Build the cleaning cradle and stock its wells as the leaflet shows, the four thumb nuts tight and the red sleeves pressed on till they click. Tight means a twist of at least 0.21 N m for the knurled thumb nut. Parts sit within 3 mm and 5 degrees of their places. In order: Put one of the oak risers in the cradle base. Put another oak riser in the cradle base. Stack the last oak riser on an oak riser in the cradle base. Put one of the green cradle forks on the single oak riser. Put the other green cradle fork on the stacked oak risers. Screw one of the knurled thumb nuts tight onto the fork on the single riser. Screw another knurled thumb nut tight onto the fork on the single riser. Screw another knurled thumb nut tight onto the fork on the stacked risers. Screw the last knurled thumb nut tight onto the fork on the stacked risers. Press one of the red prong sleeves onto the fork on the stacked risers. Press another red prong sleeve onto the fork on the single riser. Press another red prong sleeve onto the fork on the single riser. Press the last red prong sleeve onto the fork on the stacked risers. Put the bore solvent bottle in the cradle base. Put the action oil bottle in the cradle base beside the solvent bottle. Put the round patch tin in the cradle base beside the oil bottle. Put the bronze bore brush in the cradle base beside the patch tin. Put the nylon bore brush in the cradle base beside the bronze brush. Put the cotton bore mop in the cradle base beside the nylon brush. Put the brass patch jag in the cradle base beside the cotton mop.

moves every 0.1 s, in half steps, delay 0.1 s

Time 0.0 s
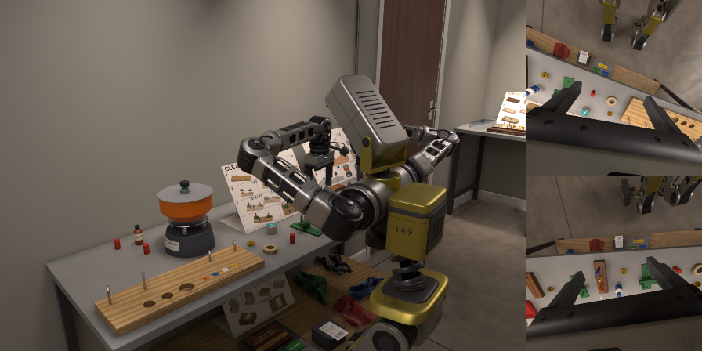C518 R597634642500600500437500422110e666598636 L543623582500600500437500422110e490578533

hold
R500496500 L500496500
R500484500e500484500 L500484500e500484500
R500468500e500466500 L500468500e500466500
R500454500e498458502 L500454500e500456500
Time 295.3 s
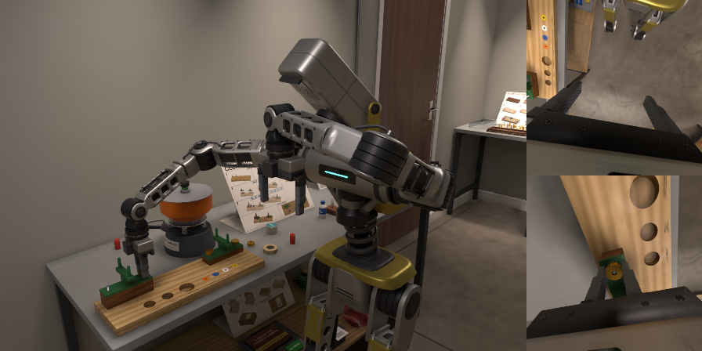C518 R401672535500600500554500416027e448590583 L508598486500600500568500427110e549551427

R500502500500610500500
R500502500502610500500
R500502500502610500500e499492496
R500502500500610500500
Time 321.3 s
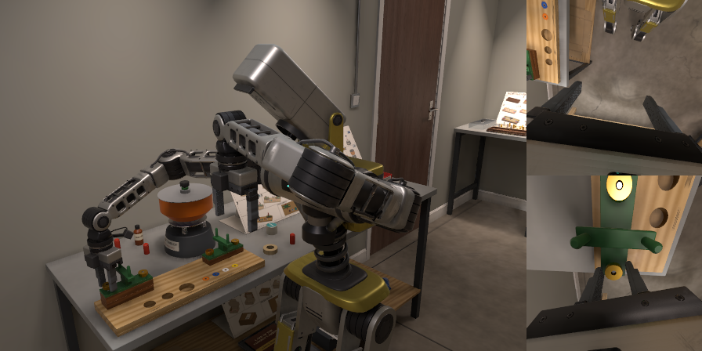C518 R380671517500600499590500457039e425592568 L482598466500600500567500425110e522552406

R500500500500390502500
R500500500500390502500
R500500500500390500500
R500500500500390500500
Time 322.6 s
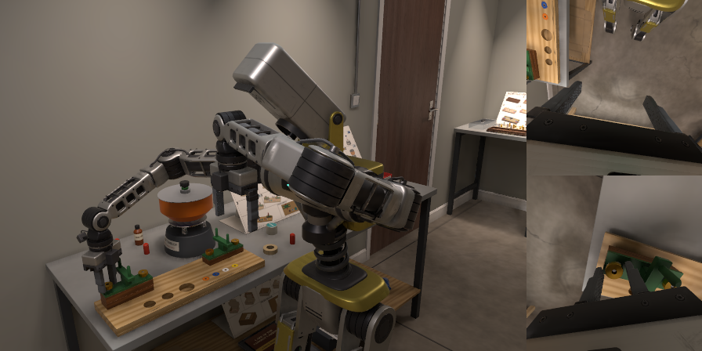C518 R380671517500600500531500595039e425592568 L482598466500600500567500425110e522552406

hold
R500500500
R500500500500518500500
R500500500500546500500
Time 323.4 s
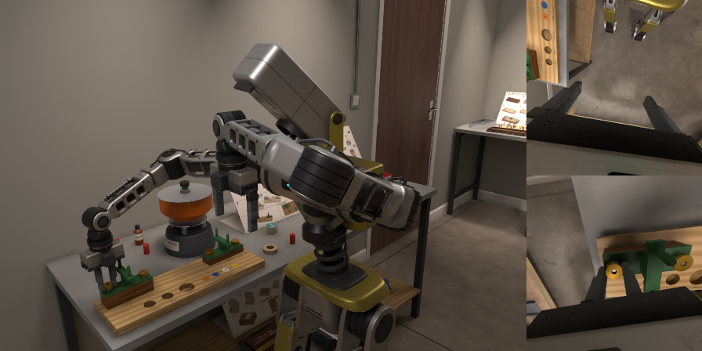C518 R380671517500600500574500568027e425592568 L482598466500600500567500425110e522552406

R500500502500610500500
R502500502500610500500
R502500502500610500500
R502500502500610498500
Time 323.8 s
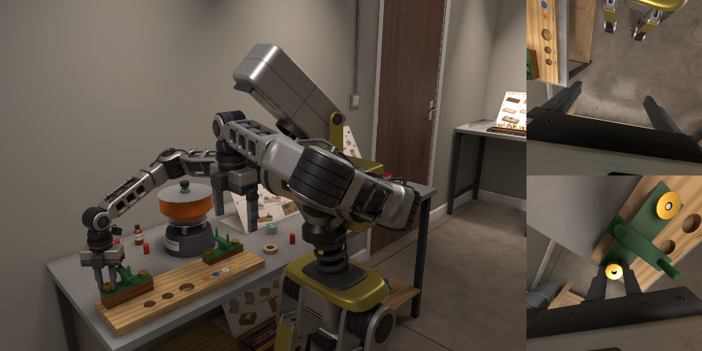C518 R380671516500600499600500492027e425592568 L482598466500600500567500425110e522552406

R502500502500610498500
R502500502500610500500e498496498
R502500502500612498500
R504500501500612498500
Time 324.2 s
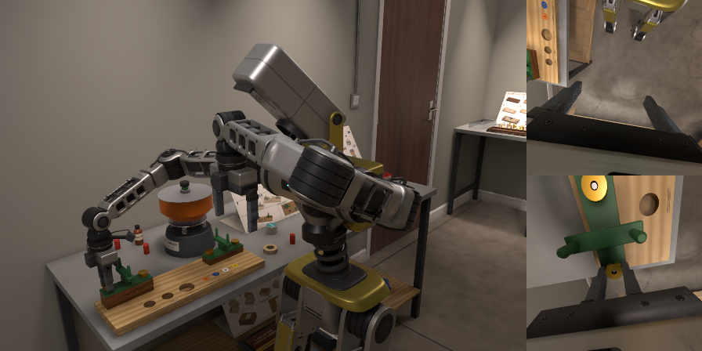C518 R380671517499600500561500421027e425592568 L482598466500600500567500425110e522552406

R504500501500610498500
R504500499500610498500
R504500499500610498500e497496496
R504500499500610498500
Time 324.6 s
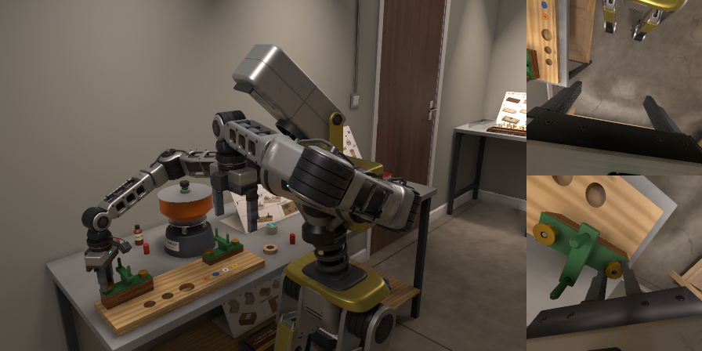C518 R380671517499600500482500402027e425592568 L482598466500600500567500425110e522552406

R504500499500610500500
R504500499500610500500
R504500499498610498500
R504500497498610500500e498496498
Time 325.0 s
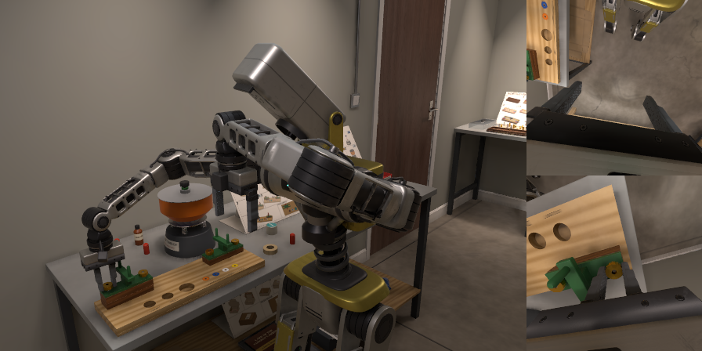C518 R380671517500600500410500456027e425592568 L482598466500600500567500425110e522552406

R502502498500602500500
R502502498500586500500
R502500498500560500500
R502500498498528500500
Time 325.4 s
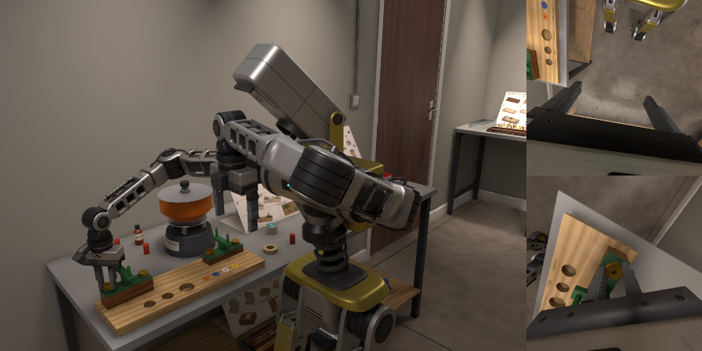C518 R380671517500600500402500519027e425592568 L482598466500600500567500425110e522552406

hold
hold
R502500498500500500512
hold
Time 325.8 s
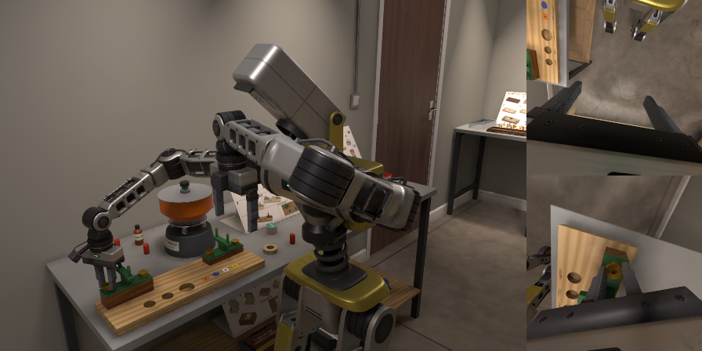C518 R380671517500600500405500532027e425592568 L482598466500600500567500425110e522552406

hold
hold
R498500500500494500500
R500500500500468500500
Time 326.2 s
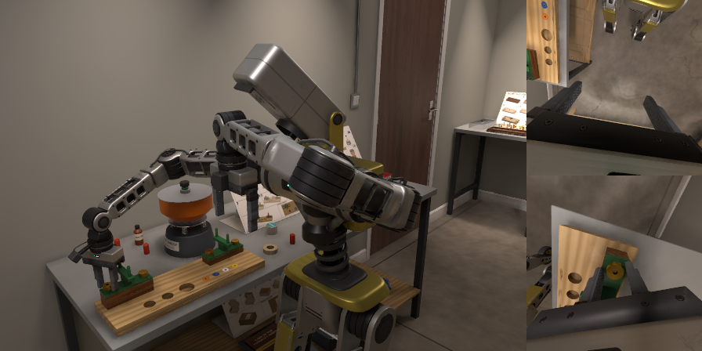C518 R380671517500600500405500531039e425592568 L482598466500600500567500425110e522552406

R500500500500440500500
R500500500500414500500
R500500500500398500500e500496500
R500500500500392500500
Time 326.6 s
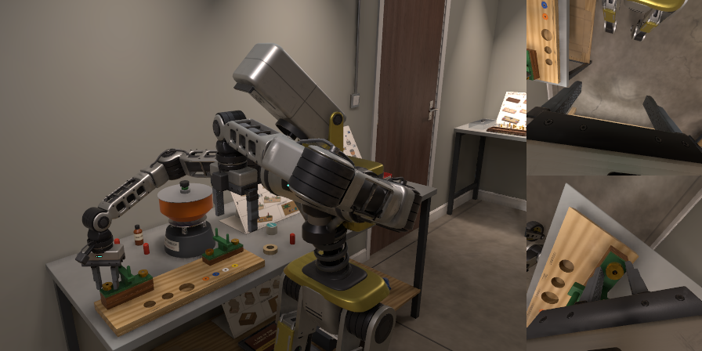C518 R380671517500600500400500491039e425592568 L482598466500600500567500425110e522552406

R500500500500390500500
R500502502500390500500
R500500500500390500500e500496500
R500500500500390500500
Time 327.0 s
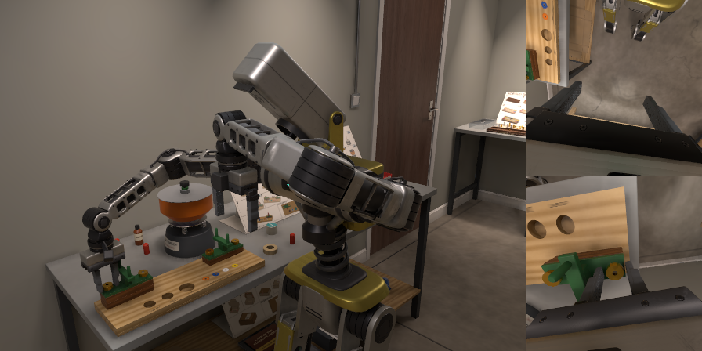C518 R380671517500600500439499421039e425592568 L482598466500600500567500425110e522552406

R500500498500390500500
R500500500500390500500
R500500500500388500500
R500500502500390500500e498496498
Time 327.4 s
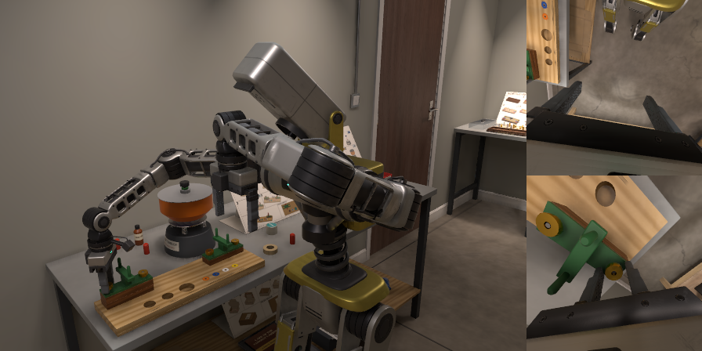C518 R380671517500600499528499404039e425592568 L482598466500600500567500425110e522552406

R500500500500390500500
R500500500500390500500
R500500500502390500500
R500500500500390500500
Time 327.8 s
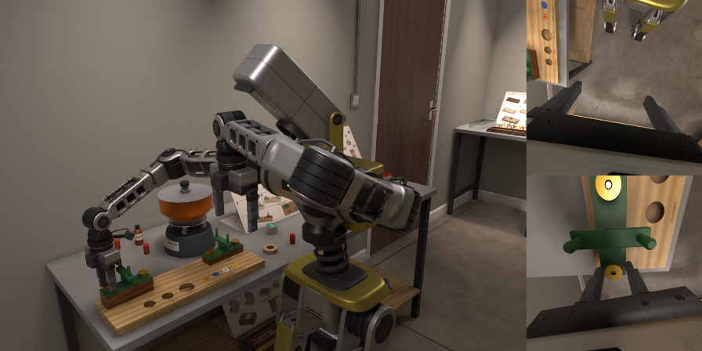C518 R380671517500600499585500447039e425592568 L482598466500600500567500425110e522552406

R500500498500390500500e502496502
R500500500500390502500
R500500500500390500500
R500500502500390500500
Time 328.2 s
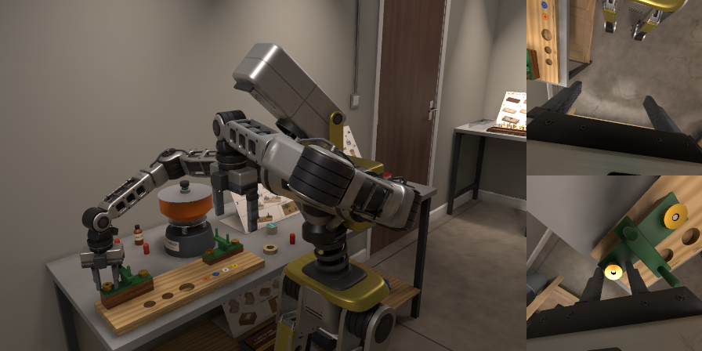C518 R380671517500600500596500527039e425592568 L482598466500600500567500425110e522552406

R500500500500392500500e500496500
R500500500500406500500
R500500498500424500500
R500500500500456500500
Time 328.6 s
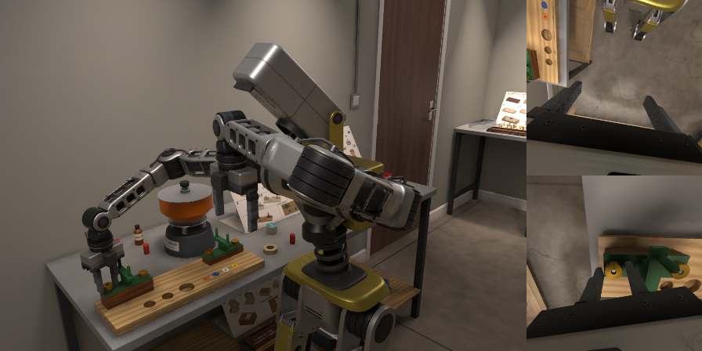C518 R380671517500600500543500590039e425592568 L482598466500600500567500425110e522552406

hold
hold
R500500500500500500461
hold
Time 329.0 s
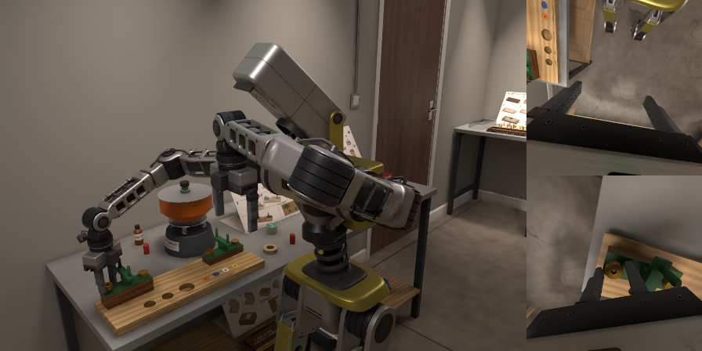C518 R380671517500600500531500595039e425592568 L482598466500600500567500425110e522552406

hold
hold
R500500500500506500500
R500502500500530500500
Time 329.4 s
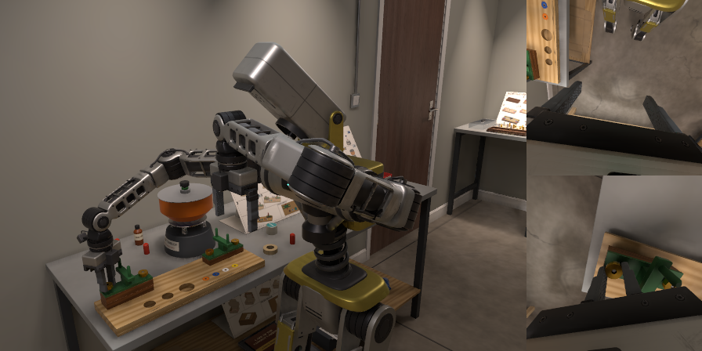C518 R380671517500600500531500595027e425592568 L482598466500600500567500425110e522552406

R500502500500560500500
R500502500500586500500
R500502500500602500500e500496500
R500502502500608500500
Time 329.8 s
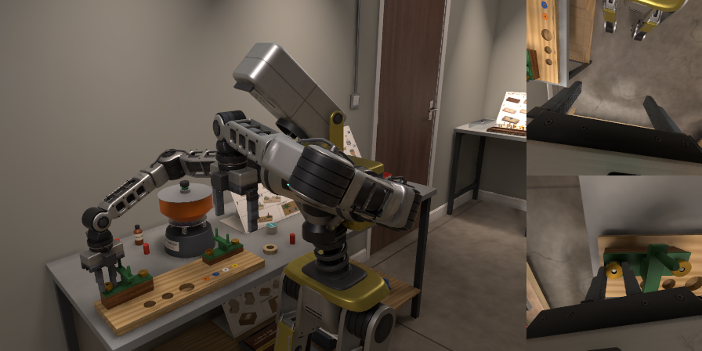C518 R380671517500600500566500575027e425592568 L482598466500600500567500425110e522552406

R500502502500610500500
R500502502500612500500
R502502502500612500500e500496502
R502502502500610500500
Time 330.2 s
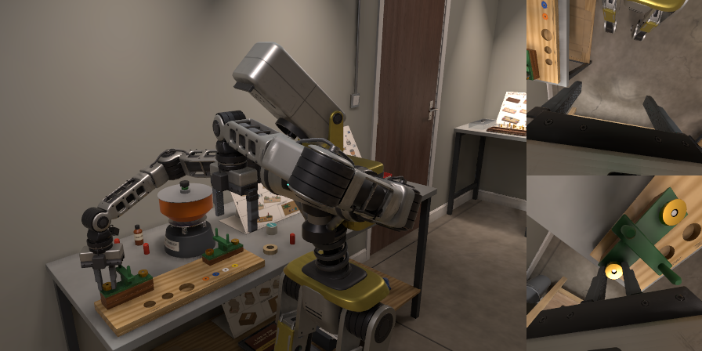C518 R380671516500600500600500502027e425592568 L482598466500600500567500425110e522552406

R502502502500610500500
R502502502500610500500
R502502502500610500500
R504502501500610500500e498496498
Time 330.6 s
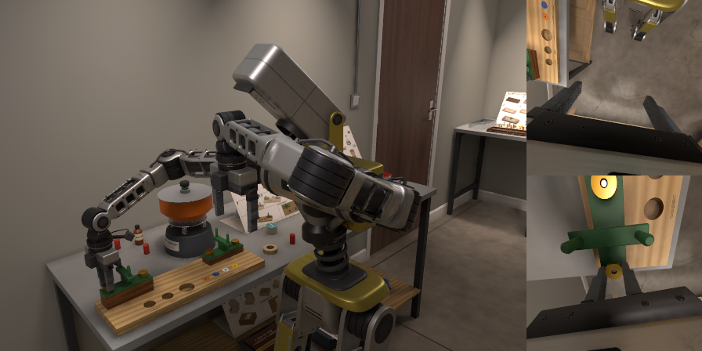C518 R380671517500600500561500420027e425592568 L482598466500600500567500425110e522552406

R504502501500610500500
R504502501500610498500
R504502499500610498500
R504502499500610500500
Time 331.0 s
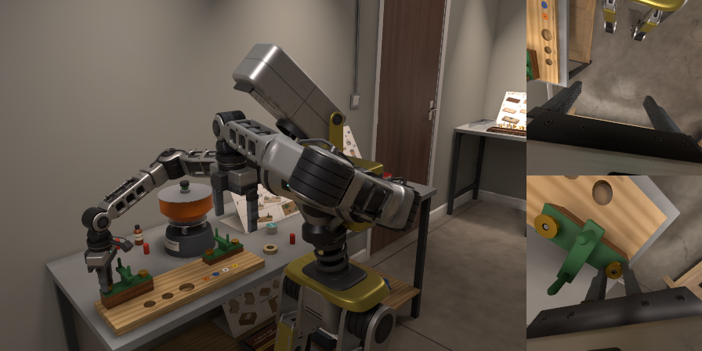C518 R380672517500600500482500402027e425592568 L482598466500600500567500425110e522552406

R504502499500610498500e500496500
R504502499500610498500
R504502497500610500500
R504502497500610500500
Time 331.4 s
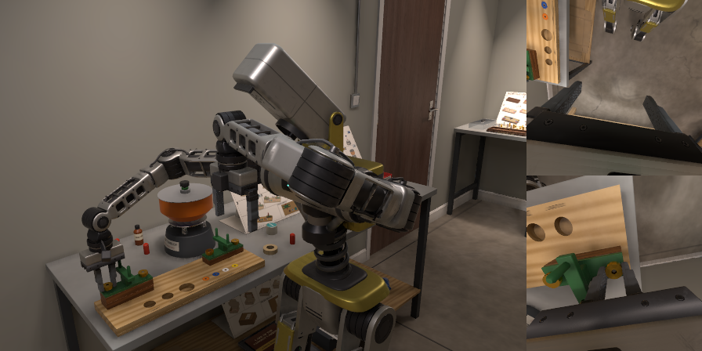C518 R380672517500600500421500439027e425592567 L482598466500600500567500425110e522552406

R504502497498608498500
R502502498498594500500e498496498
R502502498500576500500
R502502498500544500500
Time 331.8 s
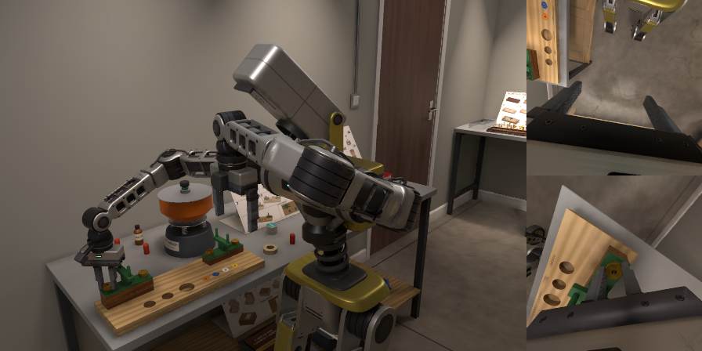C518 R380672517500600500401500512027e425592568 L482598466500600500567500425110e522552406

hold
hold
hold
R502502498500498500512
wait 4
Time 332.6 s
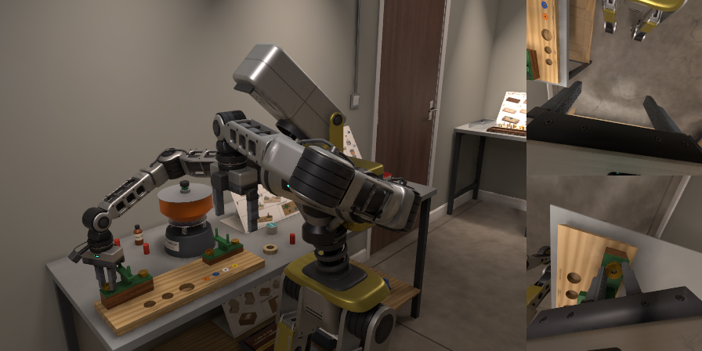C518 R380672517500600500405500532027e425592568 L482598466500600500567500425110e522552406

hold
hold
hold
R500498500500484500500
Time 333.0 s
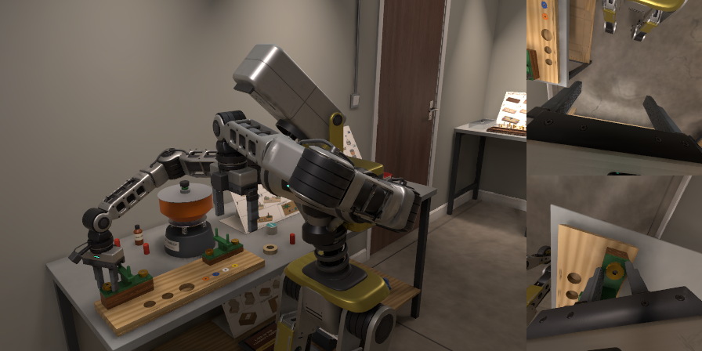C518 R380672517500600500405500531039e425592567 L482598466500600500567500425110e522552406

R500498500500454500500
R500500500500426500500
R500500500500406500500
R500500500500394500500
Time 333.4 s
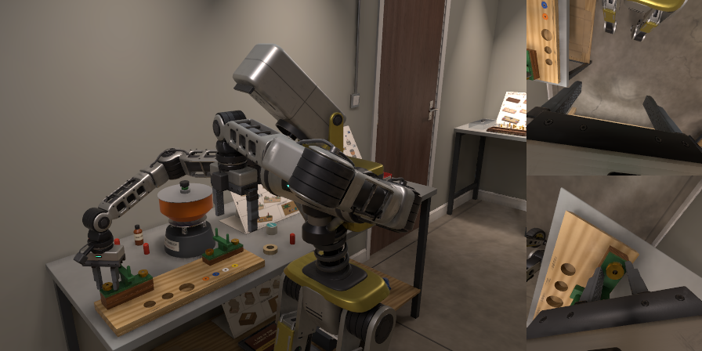C518 R380672517500600500400500500039e425592568 L482598466500600500567500425110e522552406

R500500500500390500500e500496500
R498500500500390500500
R498500498500390500500
R500502500500390498500
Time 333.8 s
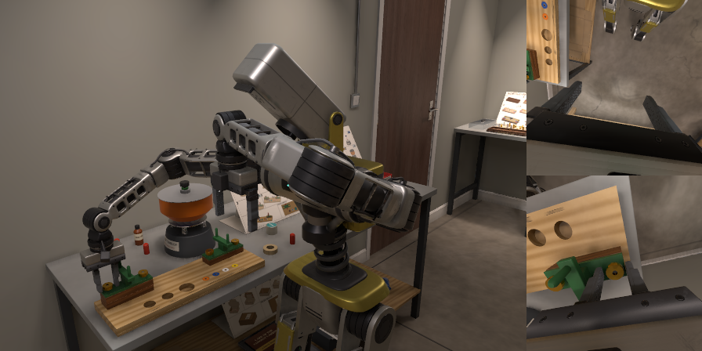C518 R380672517499600500431499427039e425592568 L482598466500600500567500425110e522552406

R500500500500390500500e500496500
R500500500500390500500
R500500500500390500500
R500500500500390500500
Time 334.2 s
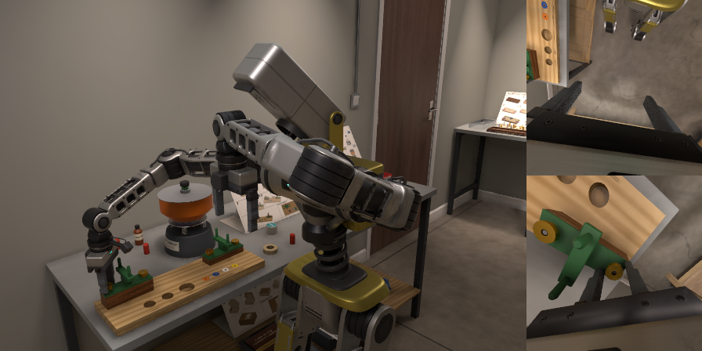C518 R380672517500600500508500400039e425592568 L482598466500600500567500425110e522552406

R500500500500390500500
R502500500500390500500e500496500
R500500500500390500500
R500500500500390500500
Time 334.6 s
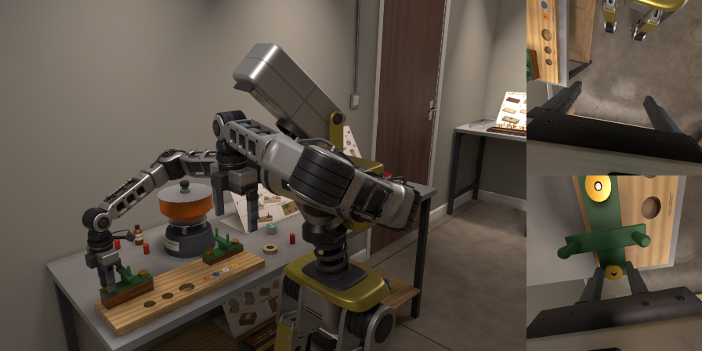C518 R380672517500600499585500447039e425592568 L482598466500600500567500425110e522552406

R500500500500390500500
R500500500500390500500
R500500500500390502500e498496498
R500500500500388502500
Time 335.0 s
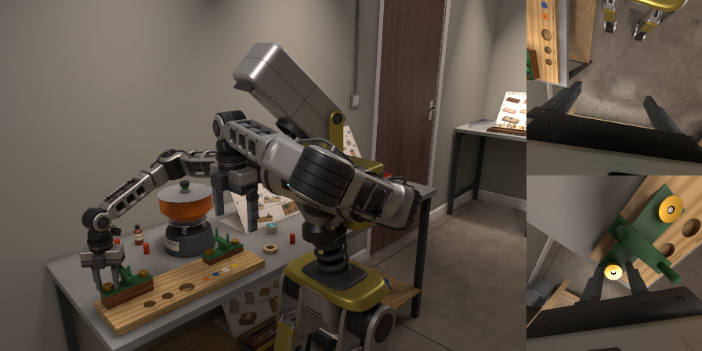C518 R380672517500600500599500517039e425593568 L482598466500600500567500425110e522552406

R500500500500388500500
R500500500500398500500
R500500500500414500500
R500500500500442500500
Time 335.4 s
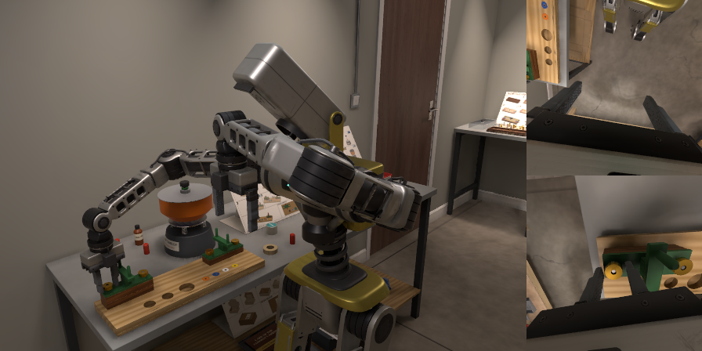C518 R380672517500600500555500583039e425592568 L482598466500600500567500425110e522552406

R500500500500474500500
hold
R500500500
R500500500500500500461
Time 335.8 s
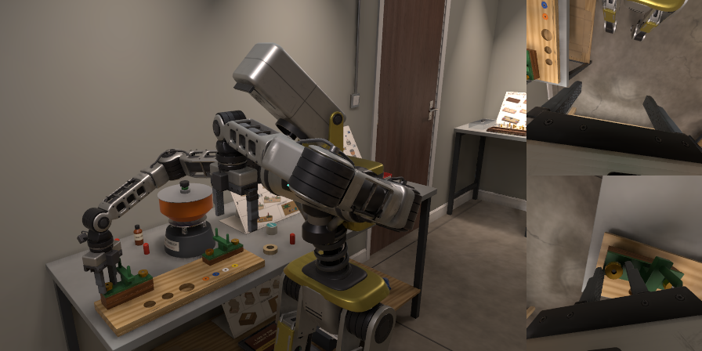C518 R380672517500600500531500595039e425593568 L482598466500600500567500425110e522552406

hold
hold
hold
R500500500500506500500
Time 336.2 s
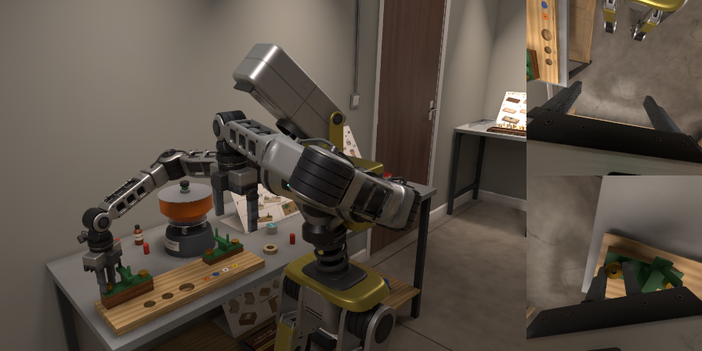C518 R380672517500600500531500595027e425593568 L482598466500600500567500425110e522552406

R500500500500530500500e500494500
R500500500500560500500
R500500500500586500500
R500500502500602500500
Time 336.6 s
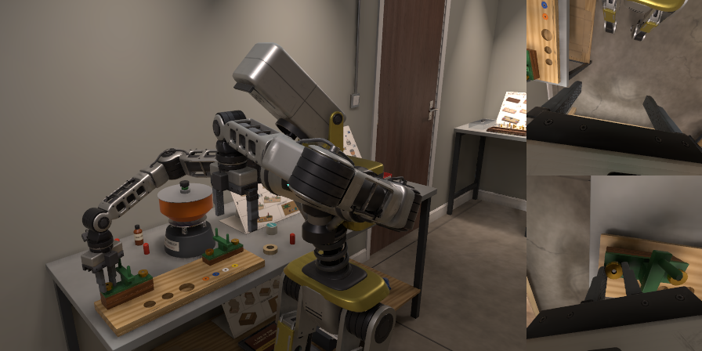C518 R380672517500600500552500585027e425592568 L482598466500600500567500425110e522552406

R500500502500608500500e498496498
R500500502500610500500
R500500502500610500500
R500500502500610500500
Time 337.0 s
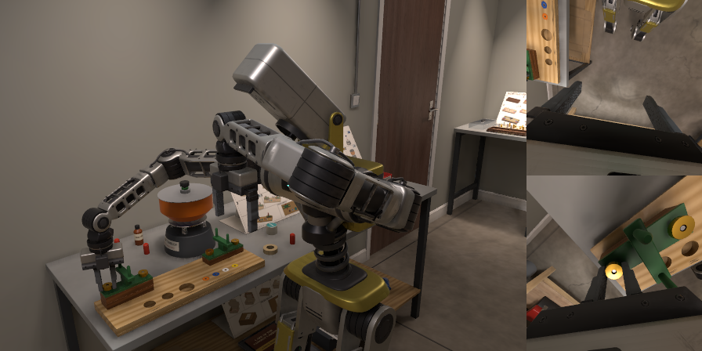C518 R380672516500600500597500523027e425592567 L482598466500600500567500425110e522552406

R502500502500612500500
R502500502500612500500e500496500
R502500502500610500500
R504500501500610500500
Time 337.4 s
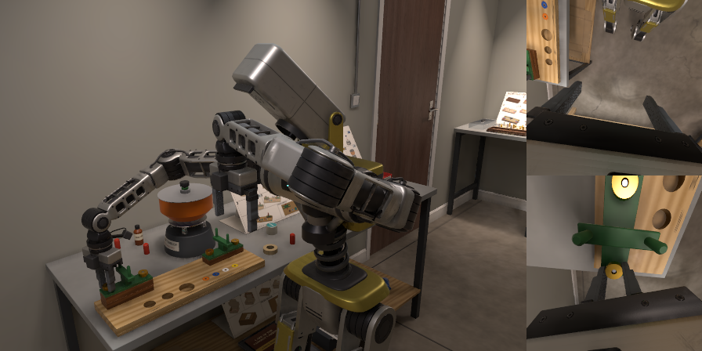C518 R380672516500600500582500443027e425592567 L482598466500600500567500425110e522552406

R504500501500610500500
R504500501500610500500
R504500501500610500500e500496502
R504500499500610500500
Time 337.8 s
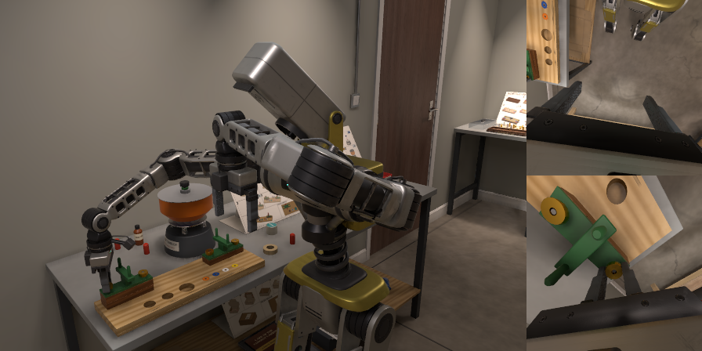C518 R380672517500600500513500401027e425593568 L482598466500600500567500425110e522552406

R504500499500610498500
R504500499500610498500
R504500499500610500500e500498500
R504500497500610500500
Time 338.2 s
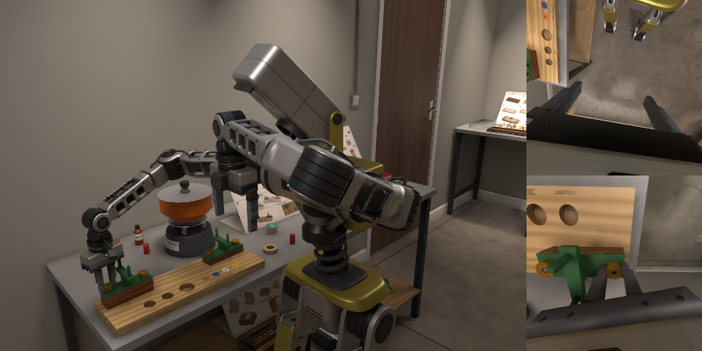C518 R380672517500600500436500424027e425592568 L482598466500600500567500425110e522552406

R504500497498610500500
R504500497498608500500e500498502
R502500498500594500500
R502500498500576500500
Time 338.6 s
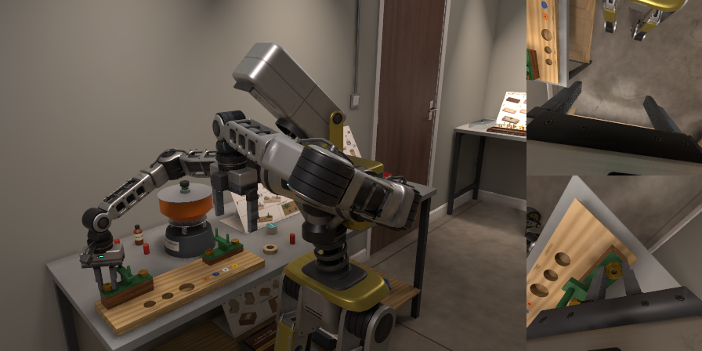C518 R380672517500600500400500496027e425592568 L482598466500600500567500425110e522552406

R502500498498544500500
hold
hold
R502500498500500500512
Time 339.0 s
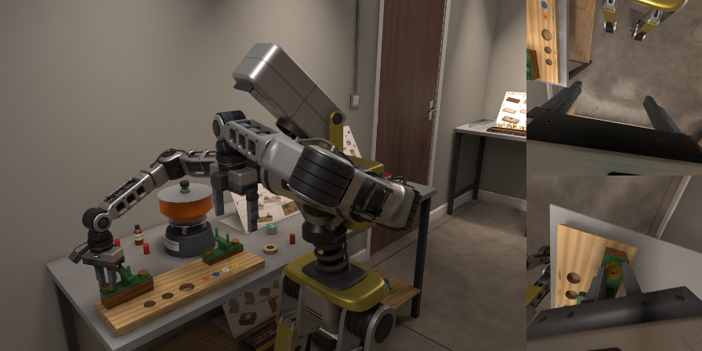C518 R380672517500600500405500531027e425592568 L482598466500600500567500425110e522552406

hold
hold
hold
R498502500500494500500
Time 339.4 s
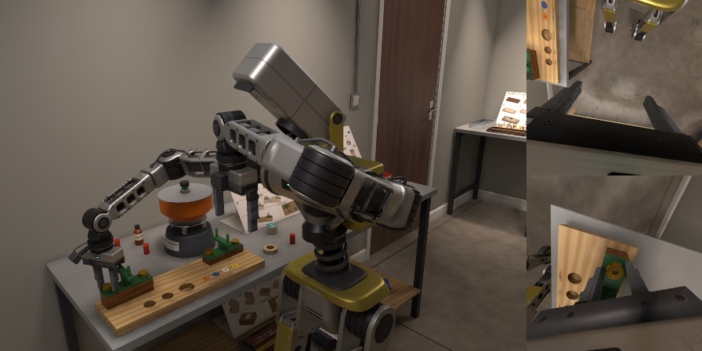C518 R380672517500600500405500531039e425592567 L482598466500600500567500425110e522552406

R500500500500470500500
R500500500500440500500
R500500500500414500500
R500500500500398500500e498494498
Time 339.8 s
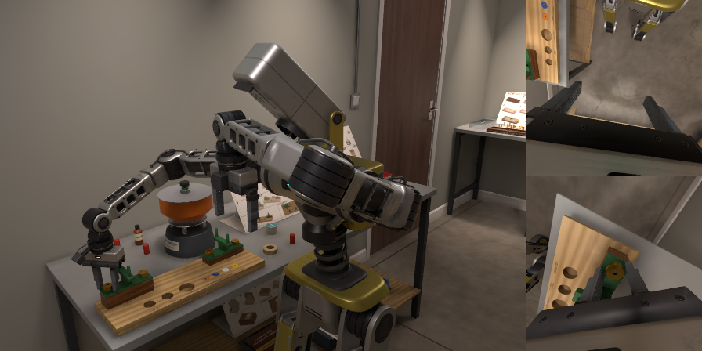C518 R380672517500600500400500509039e425592568 L482598466500600500567500425110e522552406

R500500500500392500500
R500498500500390500500
R500500500500390500500
R500500500500390500500
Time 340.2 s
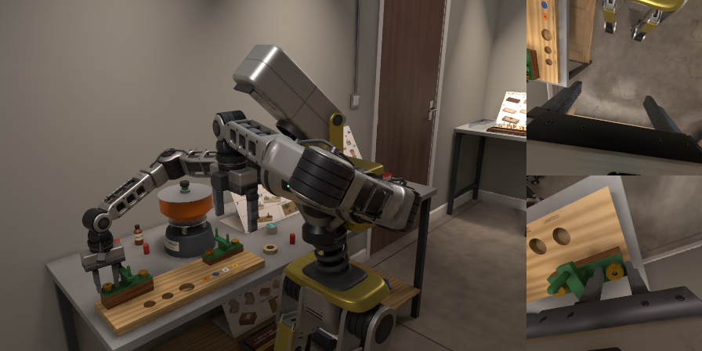C518 R380672517500600500424500435039e425592568 L482598466500600500567500425110e522552406

R500500500500390500500e500498500
R500500500500390500500
R500500500500390500500
R500502500500388500500
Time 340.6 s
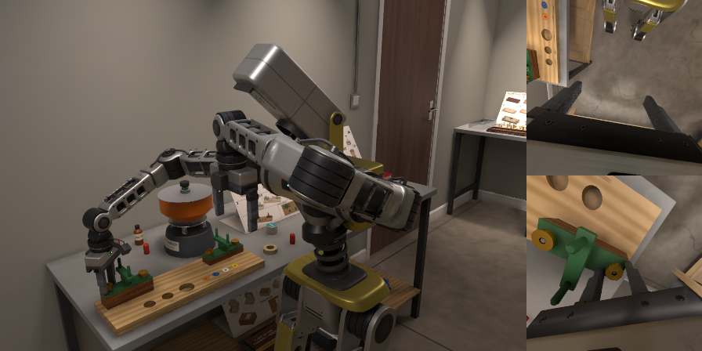C518 R380672517500600500507500400039e425592568 L482598466500600500567500425110e522552406

R500500500500388500500e500496500
R500500500500390500500
R500500498500390500500
R500500500502390500500
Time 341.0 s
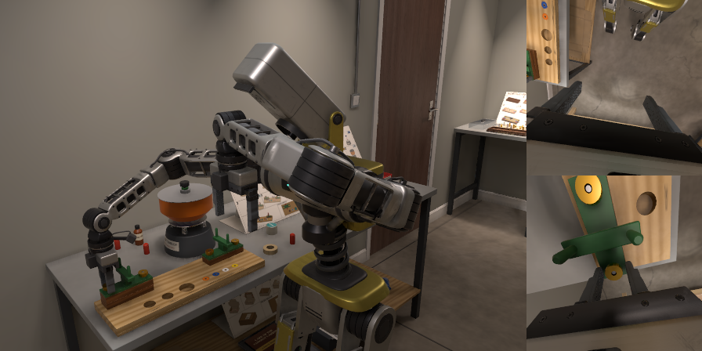C518 R380672517500600499572500431039e425592568 L482598466500600500567500425110e522552406

R500500500500390500500
R500500500500390500500e500494500
R500500502500390500500
R500500500500390500500
